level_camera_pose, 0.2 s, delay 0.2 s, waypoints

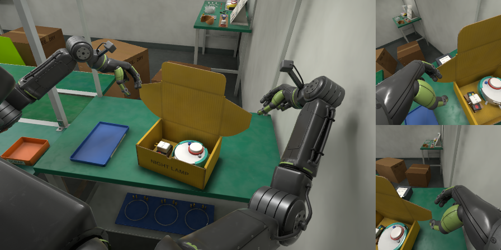R 255 411 632, -52 80 30, 44 -5 90, 40, tips 15 19 125, 24 74 126, 6 75 125, -10 40 66, -21 39 60. L -187 445 776, 40 90 -15, -40 2 -92, 45, tips 15 -17 125, 24 -76 126, 6 -77 126, -10 -40 66, -21 -39 60. Base. Camera 716, 2 62 79, 100 -4 0
R564603408448580530544495590040t500500500i500500500m500500500r500500500l500500500 L453611444540590485460502408045t500500500i500500500m500500500r500500500l500500500 B500500500

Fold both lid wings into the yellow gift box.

R563608415443579524540500592040 L450608463557578475460500408045l499499499
